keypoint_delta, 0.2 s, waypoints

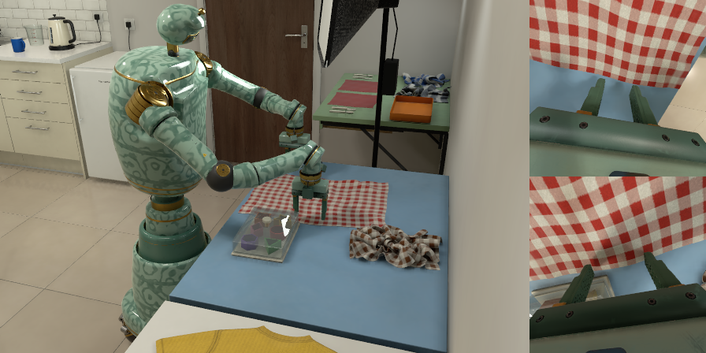R 130 826 1459, 0 100 0, 95 0 -30, 79. L 100 803 1812, 1 100 0, -95 1 32, 40. Base. Camera 1638, -1 43 90, 100 2 0

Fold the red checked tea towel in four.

R500496500510501497489501504 L527495491502500499502499499 B500500500
